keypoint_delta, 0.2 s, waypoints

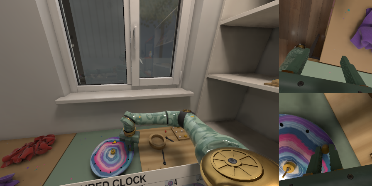R -56 516 417, 0 100 0, 99 0 -17, 16. L -567 394 -1, 0 100 -1, -17 1 99, 70. Base. Camera 576, 0 35 94, 100 0 0

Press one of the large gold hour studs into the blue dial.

R500502500507500499493500501 L500500500 B500500500
